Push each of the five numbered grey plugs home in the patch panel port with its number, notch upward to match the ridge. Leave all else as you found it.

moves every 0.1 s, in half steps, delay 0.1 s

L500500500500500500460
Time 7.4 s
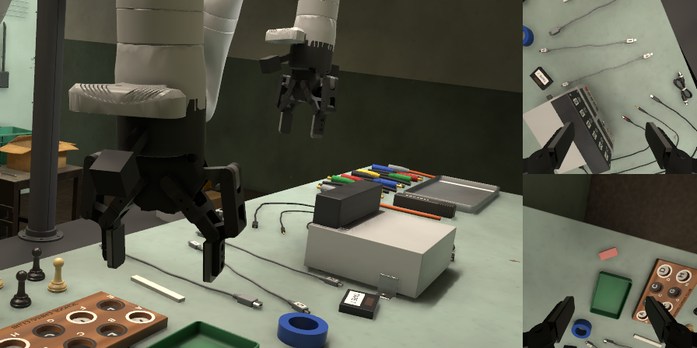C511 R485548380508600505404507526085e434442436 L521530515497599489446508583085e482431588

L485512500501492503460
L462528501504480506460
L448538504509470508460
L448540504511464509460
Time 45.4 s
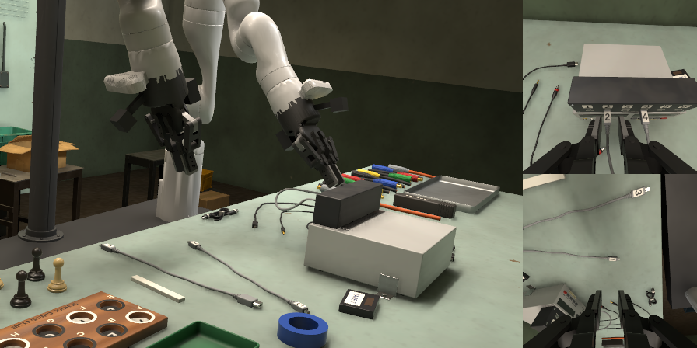C511 R476546496532592521433506574021e387426464 L540549526555574461448494415021e467428594

R548512453486484496500 L507464488488508503500
R561516439480476496500 L522450479486510503500
R570520434475470493500 L528452481488510503500
R568522433470466494500 L523458488489510504500
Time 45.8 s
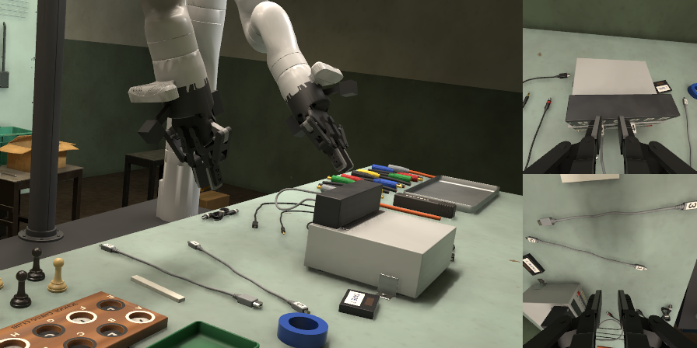C511 R488549484532594515423517561021e398427462 L543540523551571451443485419021e467427602

R563520440471464496500 L520468504491508505500
R554516449473466497500 L515472511491510505500
R549516451471466496500 L509482519494510504500
R548518455470464498500 L507488525496510505500
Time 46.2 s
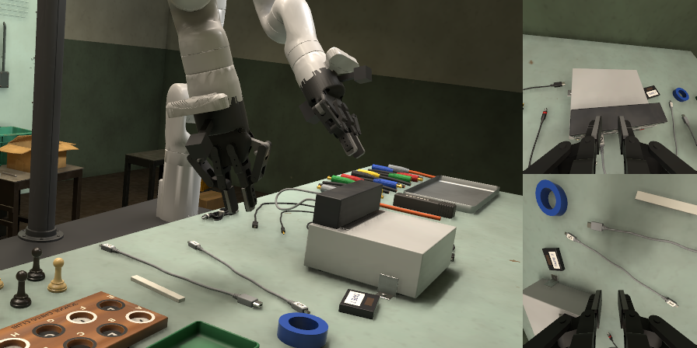C511 R501553471532595503410529533021e412429458 L547534524544570443438478425021e466426607

R545520456469464502500 L502496531498512506500
R543520460466462503500 L499504539499514506500
R541520461466462503500 L492510540501514507500
R539520465468462504500 L484518541503514508500
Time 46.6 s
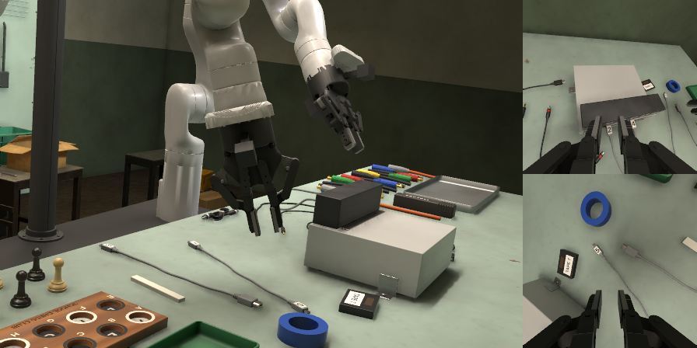C511 R511558461531594490405532498021e424433457 L547533532536570439432475431021e466426609

R534520467469462506500 L477526543508514508500
R530520471468462508500 L473534547511516509500
R527524472467462510500 L471534548514518508500
R527526477468462513500 L480528546516516509500
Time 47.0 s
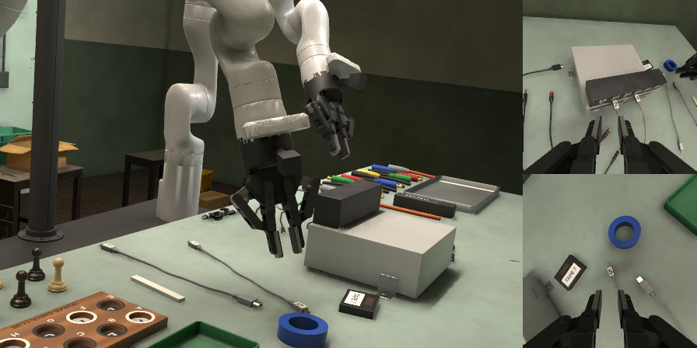C511 R517562454531593478408523468021e434437459 L543538540526575439427474437021e466426610

R522526479470466513500 L490520539518516508500
R517524486476472511500 L502512531517512507500
R508522491482478507500 L507506525513508506500
R506520496489488504500 L511504520509506504500
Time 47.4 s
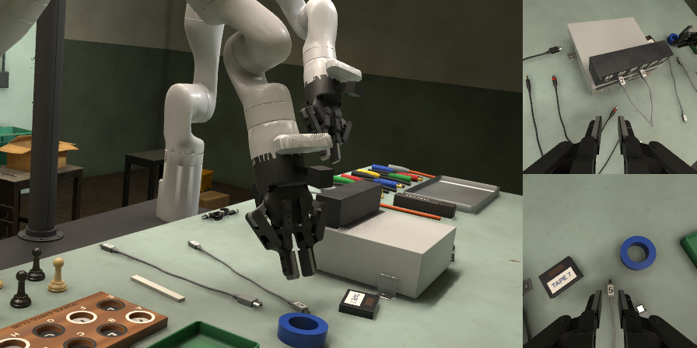C511 R522568449529589466420503440021e443442461 L540542549515583447421478443021e468426608

R503516499495494502500e513508516 L507502514506504502500
hold
hold
R499500502
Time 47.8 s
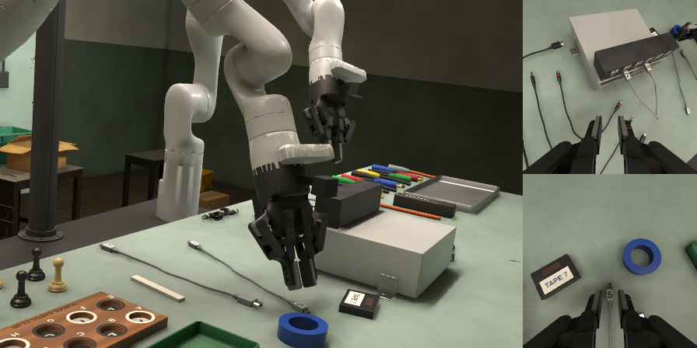C511 R523571449529588464423500437021e446444464 L541543552513585449420478444021e470427607

hold
R500500500
hold
R500512500
R500526500
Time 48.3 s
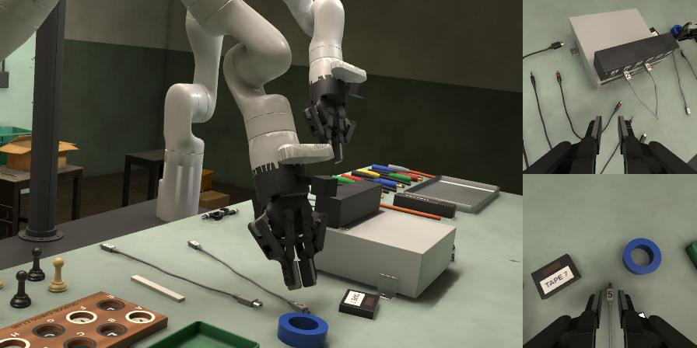C511 R523571449529588464423500437021e446444464 L541543552513585449420479444021e470427607

R498530499
R498522499
R500516500
R500512500
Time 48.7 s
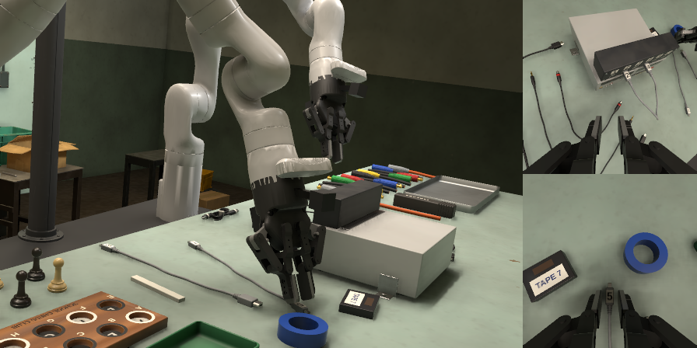C511 R523576449529588464423500437021e449446465 L541543552513585449420479444021e470427607

R500506500
hold
hold
hold
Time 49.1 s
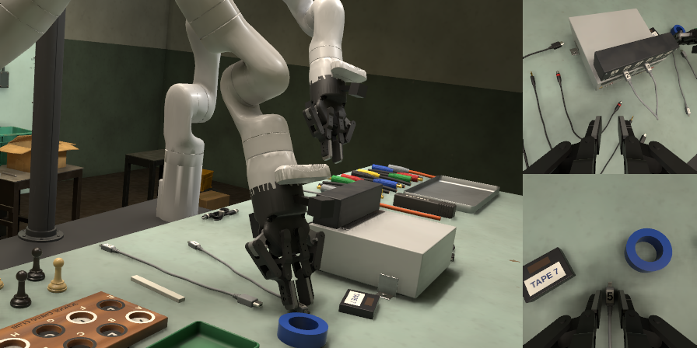C511 R523578449529588464423500437021e450447466 L541543552513585449420479444021e470427607

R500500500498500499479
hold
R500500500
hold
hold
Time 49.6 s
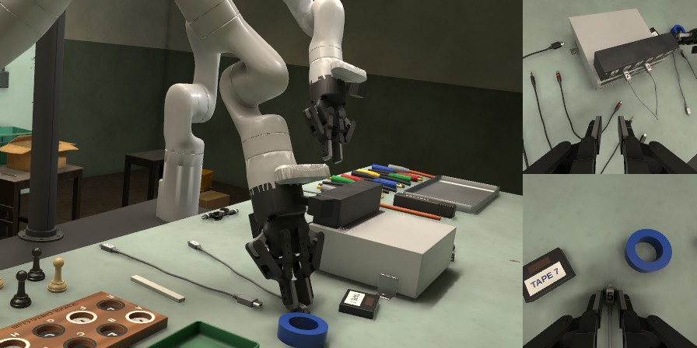C511 R523578449530588463423500437019e450447467 L541543552513585449420479444021e470427607

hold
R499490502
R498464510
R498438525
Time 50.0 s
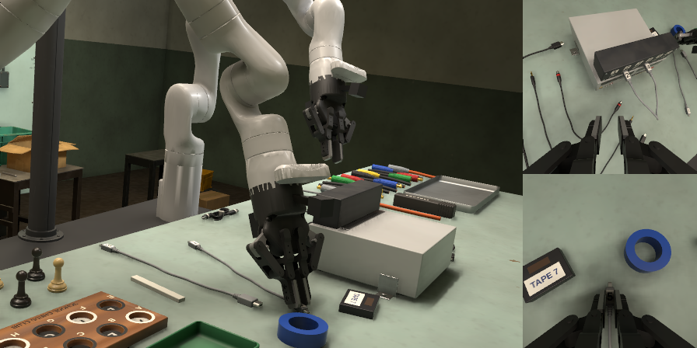C511 R523578449530588463423500437010e450447466 L541543552513585449420479444021e470427607

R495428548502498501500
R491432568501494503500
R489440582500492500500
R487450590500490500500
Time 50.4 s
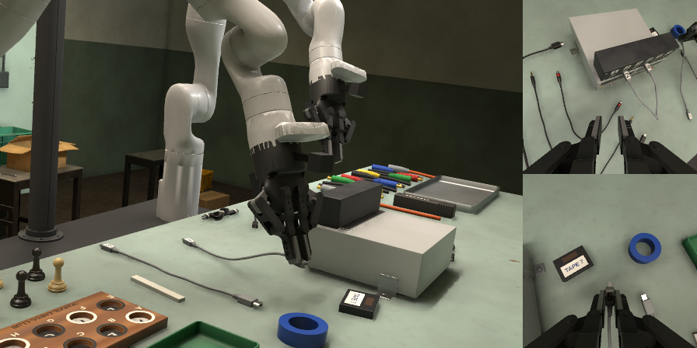C511 R521563458531588465424500435012e441441467 L541543552513585449420479444021e470427607

R488460595499488502500
R491466596497488501500
R490474600500486500500
R494478600500484500500
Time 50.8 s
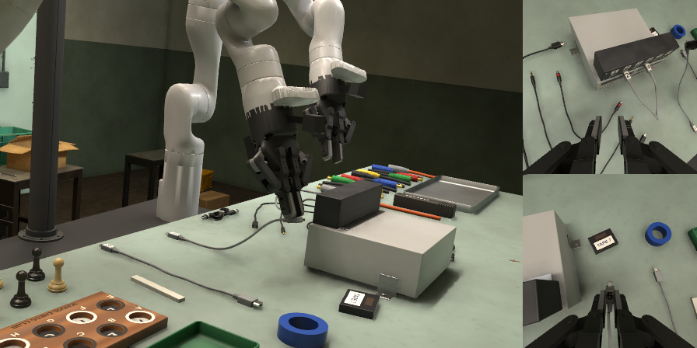C511 R519553479533588467430500429010e436438472 L541543552513585449420479444021e470427607

R498484601500482500500
R506494598500478500500
R524510586500474500500 L500500500
R539520562500478500500
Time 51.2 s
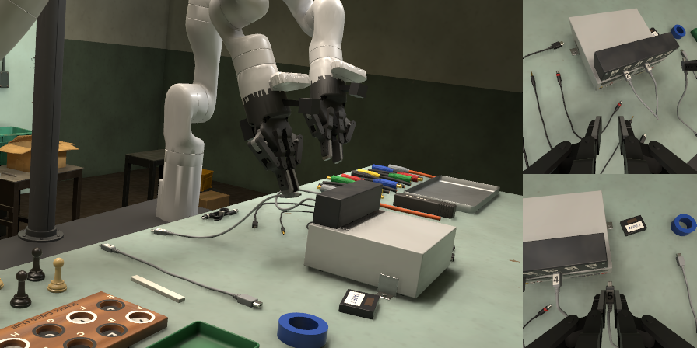C511 R518550499537588471439500421010e437439479 L541543552513585449420479444021e470427607

R540524524500488500500
R537520496
R528516486
R517510490
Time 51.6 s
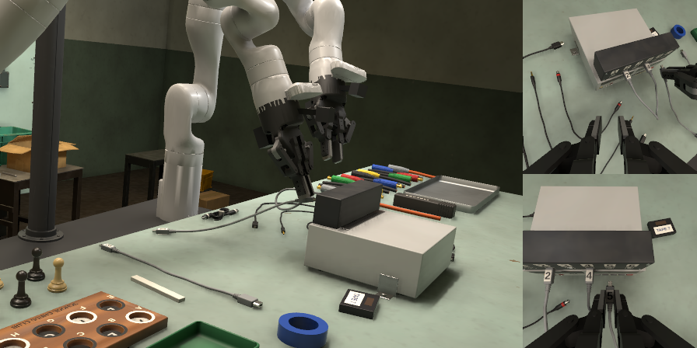C511 R527554509541588476450499414010e444444482 L541543552513585449420479444021e470427607

hold
hold
R500500500500498500500
hold
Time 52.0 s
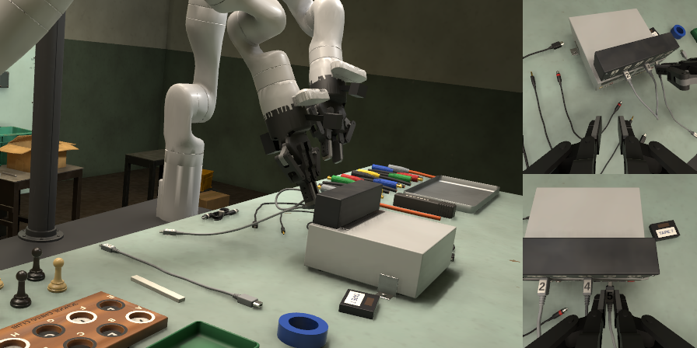C511 R529555508541588476450500414009e446445481 L541543552513585449420479444021e470427607

hold
R501498498507502509500
R503496499512502518500
R504496495512500523500
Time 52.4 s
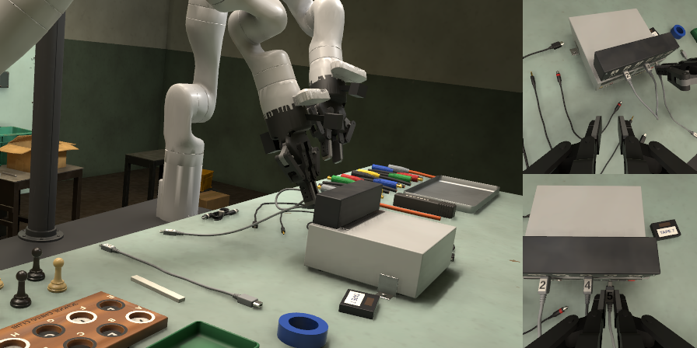C511 R529555508540589477450500413009e447445480 L541543552513585449420479444021e470427607

R503496499514500523500
R503496497514500523500
R503498497513500521500
R503500499507500514500
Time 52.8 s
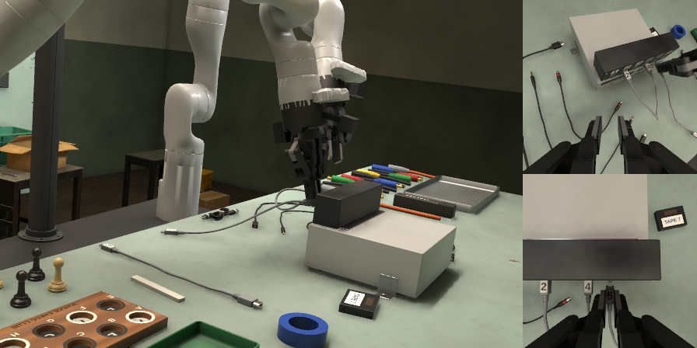C511 R530554507523596487450500413009e453449473 L541543552513585449420479444021e470427607

hold
hold
hold
hold
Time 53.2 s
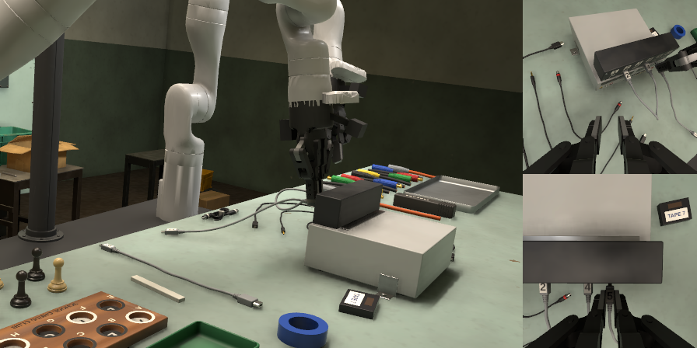C511 R530554507517598490450500413009e456451471 L541543552513585449420479444021e470427607

R501500498
R503500497
R506500496
R506502496
R506502496
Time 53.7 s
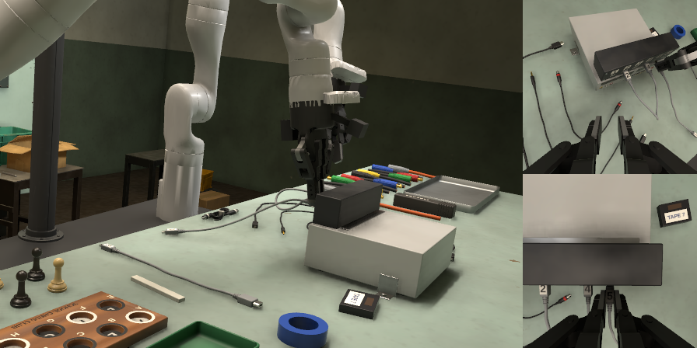C511 R531554507517598490450500413009e456452471 L541543552513585449420479444021e470427607

R509500495
R513500490
R517498486
R522498479
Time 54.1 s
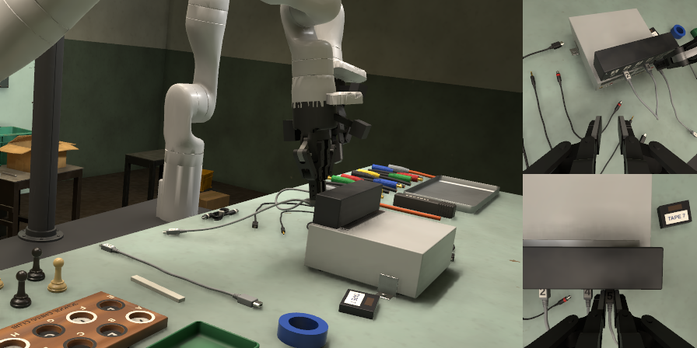C511 R532554506516598491450500413009e457453470 L541543552513585449420479444021e470427607

R524496475
R524498475
R520498478
R514500487
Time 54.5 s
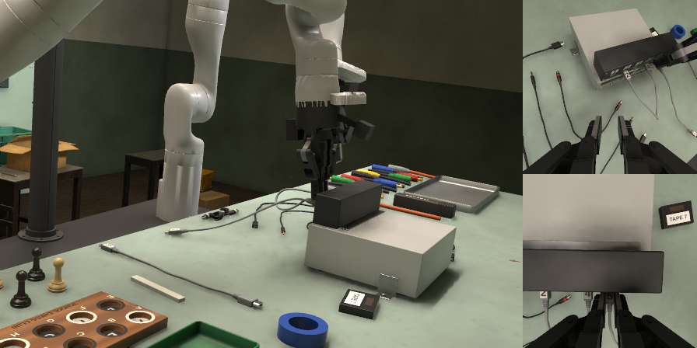C511 R532554506515599492451500413010e458453469 L541543552513585449420479444021e470427607

R507502494
R506502496
hold
hold
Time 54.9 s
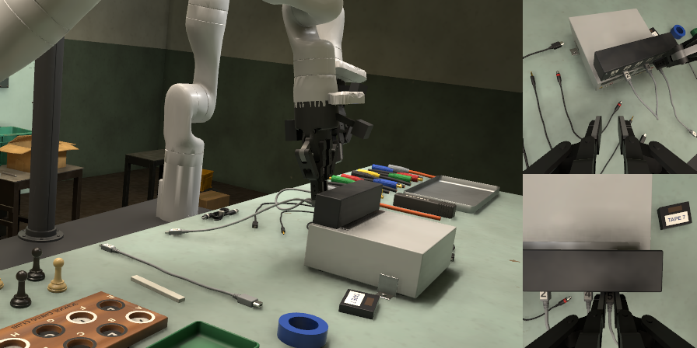C511 R532554506516598491450500413010e457453470 L541543552513585449420479444021e470427607

R508504491
R513504486
R518504479
R522504475
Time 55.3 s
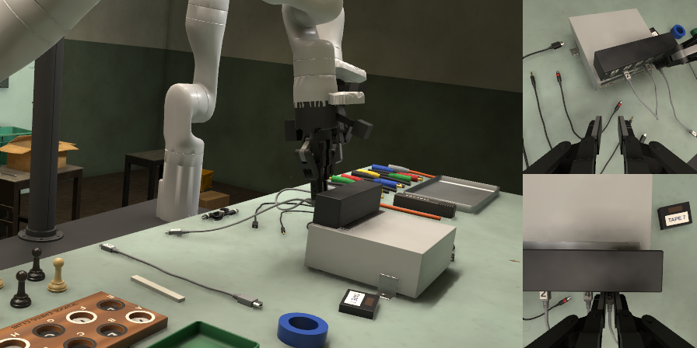C511 R532554506516598491451500413009e458453470 L541543552513585449420479444021e470427607

R519502476
R518502477
R512500488
R503500497
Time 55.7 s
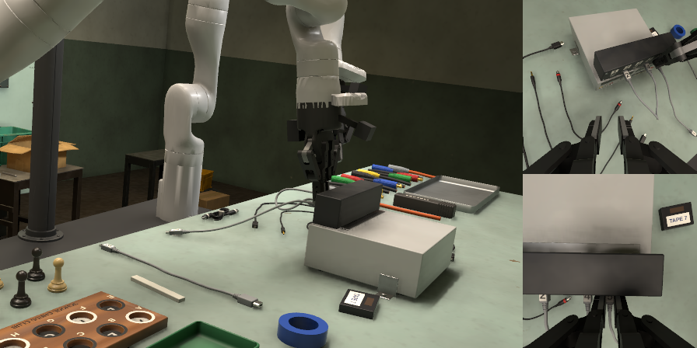C511 R533554505515599492451500413010e458454469 L541543552513585449420479444021e470427607

R501500498
hold
hold
R501498498498500499511
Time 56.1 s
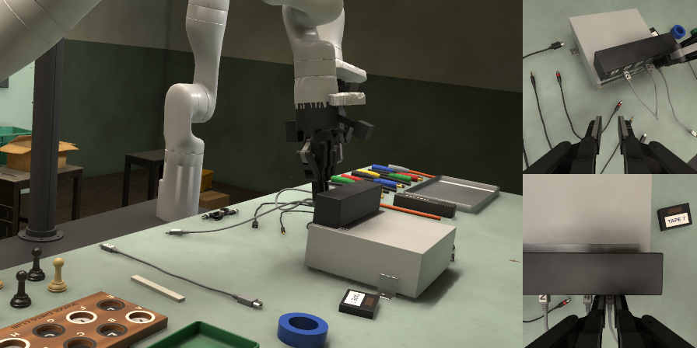C511 R533554505517598491450500413010e458453470 L541543552513585449420479444021e470427607

hold
hold
hold
R500500500
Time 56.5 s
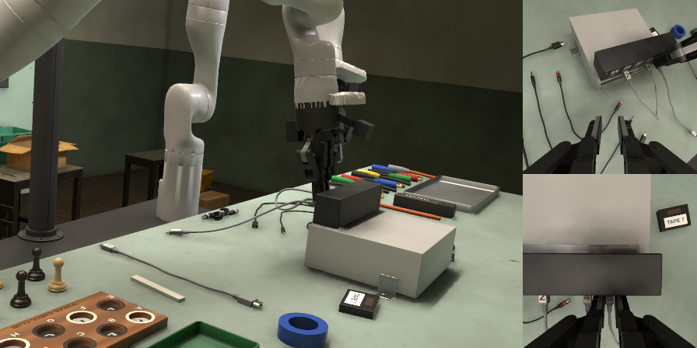C511 R533554505517598490450500413017e457453470 L541543552513585449420479444021e470427607

hold
R497492501 L497498501498504499500
R494476504 L490496502493512497500
R483462510503496503500 L488496503489516495500
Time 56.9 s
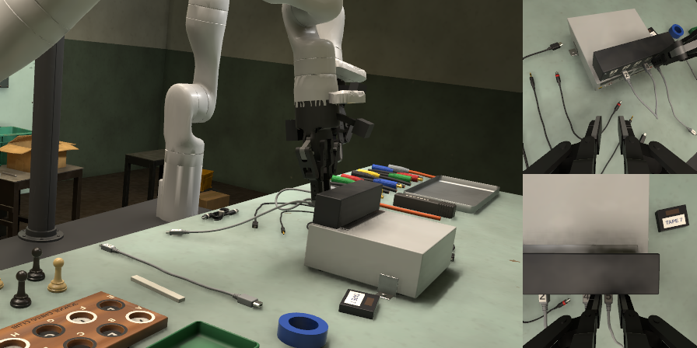C511 R533553505517598490450499413021e457452470 L541542552512585449419479445021e470427607

R465458511508488512500 L488496503489518495500
R449466508509482519500 L488496502488520497500
R439480511510480522500 L488498502486520496500
R432492517511478524500 L488500502484520497500
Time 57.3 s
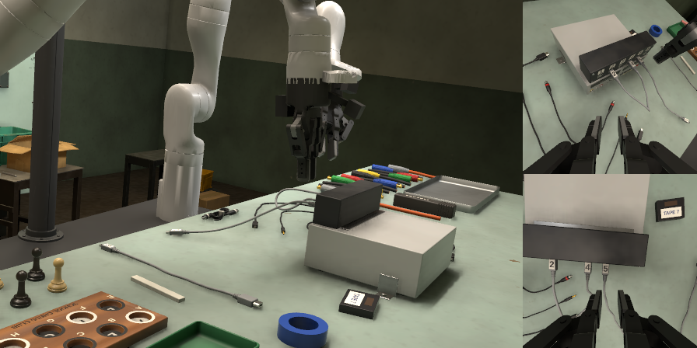C511 R526545507510599495457500410021e454450467 L538541553508580440412478459021e472427607

R427502512509480524500 L489498500484522497500
R428512510506482522500 L490500502483524499500
R427518512506482522500 L488498502481526498500
R431520509504484521500 L489500500480528500500
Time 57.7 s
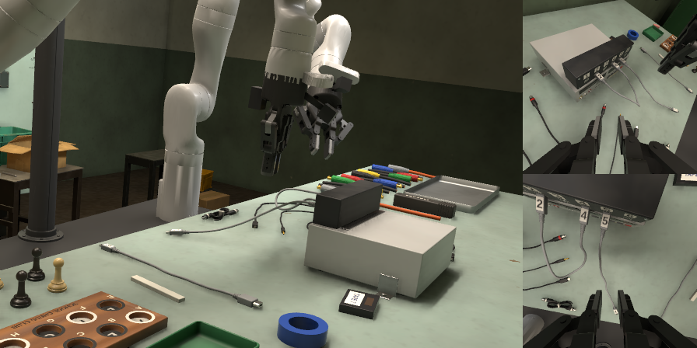C511 R510545510494600502472500404021e453449462 L536541553498572431406476477021e481428604

R431524509503486519500 L486500496478532501500
R434526513503486519500 L485504500475534502500
R435530509503486519500 L485504500472538505500e611546485
R435532509504486517500 L485506500473540508500
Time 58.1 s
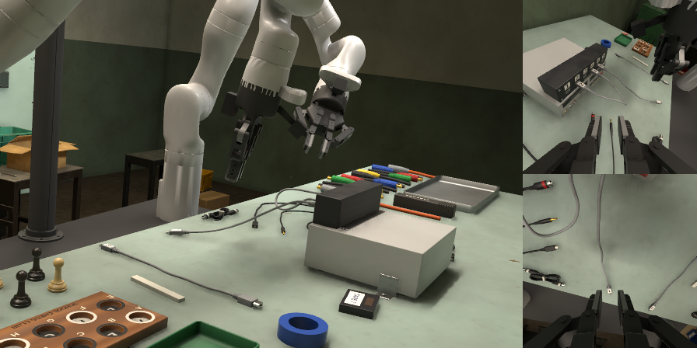C511 R493551513478597503485500401021e454450461 L532541553479558421403475508021e498434601

R437534510503488514500 L483508499472542510500
R440536509500488515500e510508507 L481510498470544513500
R442540508500488515500 L481512498471544516500
R449540508501490513500 L481514498473544517500e597580511
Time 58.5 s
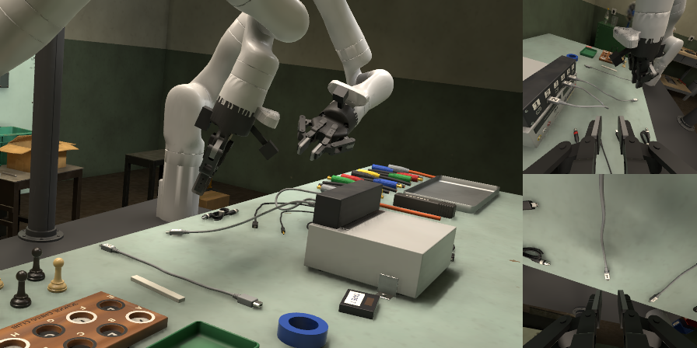C511 R479559515466594502495500400021e456452461 L529542553450538423414474543021e522447599

R456540505502492512500 L480516496475544518500e589582525
R467536505501494507500 L482518497479538519500e577580524
R479530504500496504500 L485518496485530515500e562570518
R488524502 L489520495489522510500e544554514
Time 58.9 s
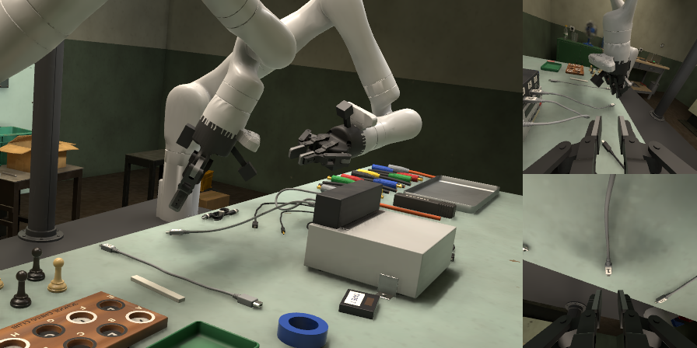C511 R470567517460592500500500400021e460455462 L525546552425518437435474571021e541464603

R496520500 L490518493493512506500e529538508
R497512501 L491514496498506504500e515520506
Le505508504
L498502499500500500500
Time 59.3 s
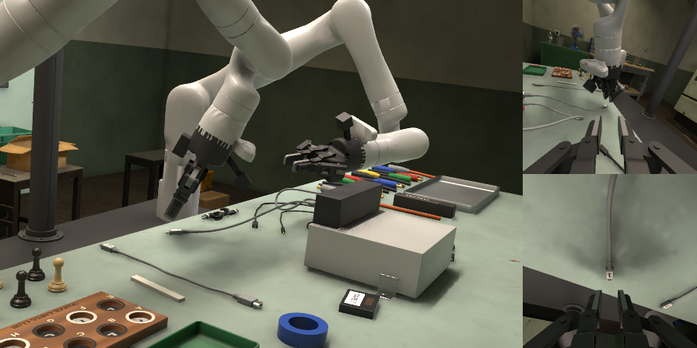C511 R469571517459591500501500400021e462457463 L523549551419512443442474578021e548473605

L500500500
hold
R500508500
R500522500499500502500
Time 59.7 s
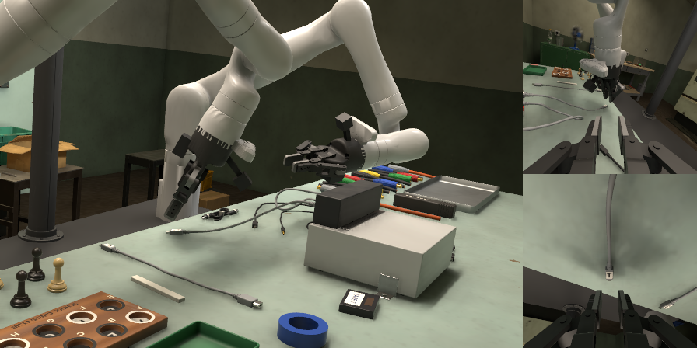C511 R469571517459591500501500400021e462457463 L523549551419512443442475577021e548473605

R500528500
R502524501
R500518500
R500516500
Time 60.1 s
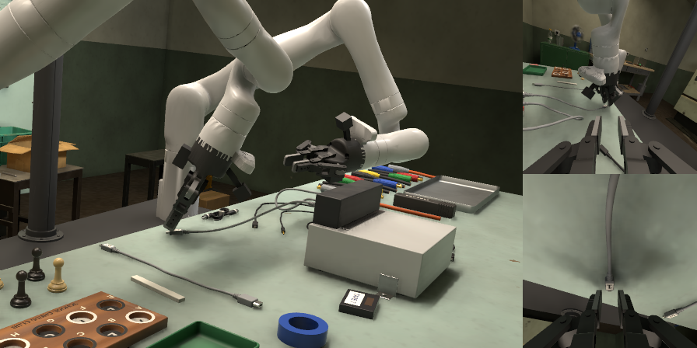C511 R469576517458591500501500400021e465460463 L523549551419512443442475577021e548473605

R500508500
hold
hold
hold
R500500500502500501479
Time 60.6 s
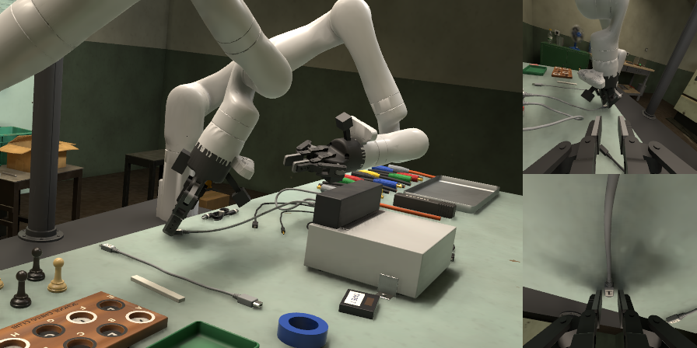C511 R469578517458591499501500400021e466461464 L523549551419512443442475577021e548473605

hold
R500500500500500500500
hold
hold
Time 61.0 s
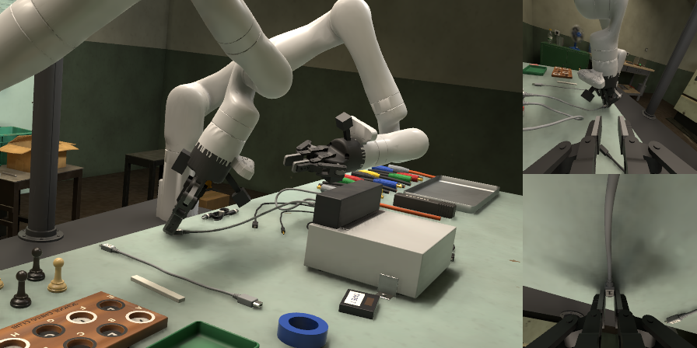C511 R469578517458591500501500400011e466461463 L523549551419512443442475577021e548473605

hold
R500484500501500498500
R502454501502498496500
R506436502504494485500
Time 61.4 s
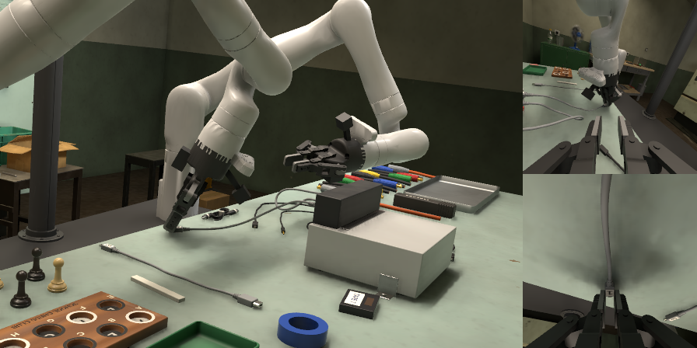C511 R469575517459591500501501400010e465460463 L523549551419512443442475577021e548473605

R509440504510486467500
R510450507516482459500
R516460509518482458500
R520472509520482459500
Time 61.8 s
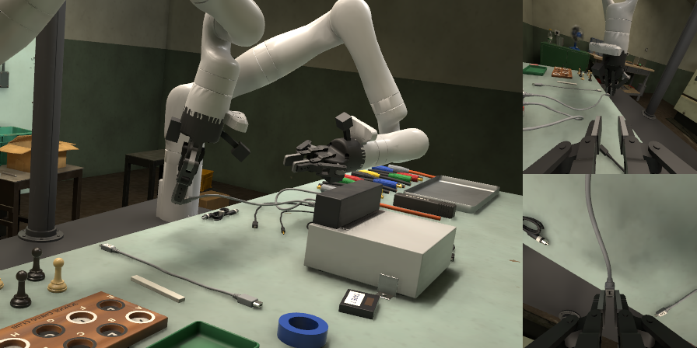C511 R471563518482598505513508401010e449446459 L523549551419512443442475577021e548473605

R519480512521482461500
R522484514519484465500
R524486515519486467500
R528488516520486469500
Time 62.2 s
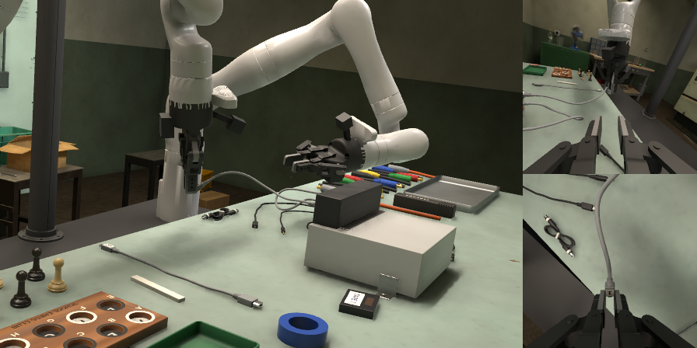C511 R476559521509598519529515406010e432437454 L523549551419512443442475577021e548473605

R529490519522486470500
R534492521521488472500
R538494523520488474500
R549494528520486474500
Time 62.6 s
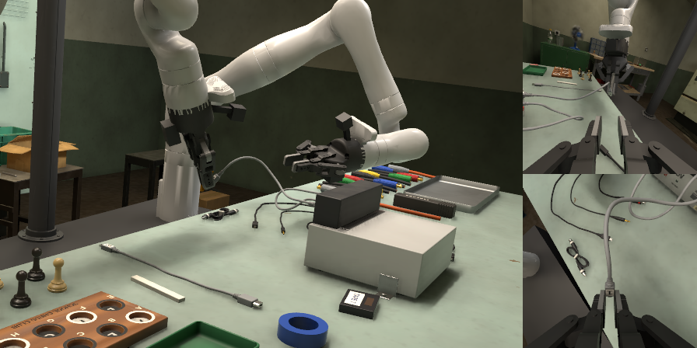C511 R483556526528590535543521412010e425434450 L523549551419512443442475577021e548473605

R559494534523486473500
R560496539521488476500
R550498535516492483500
R541500526511496490500
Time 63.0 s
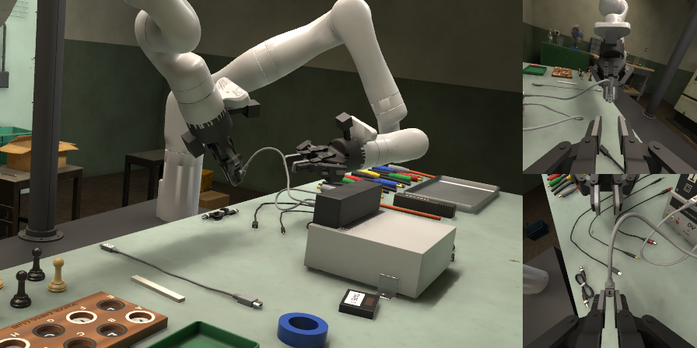C511 R495555533539577551555524420010e431437447 L523549551419512443442475577021e548473605

R529500519507498494500
R519500511
R508500506501500498500
R502502501
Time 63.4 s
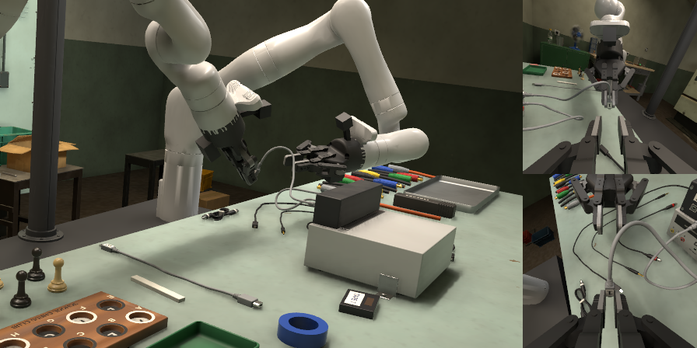C511 R501555537541573554558525422010e437440449 L523549551419512443442475577021e548473605

R498502499500500500500
hold
hold
L477502483e498496510
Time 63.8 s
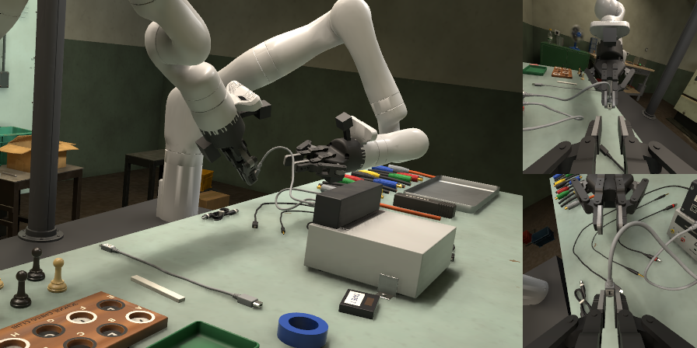C511 R501555537541573555558525423010e437439449 L523549551419512443442475577021e548473605

L452506464e495492507
L442506458498502499500e492488488
L446506464e490488478
L458504471
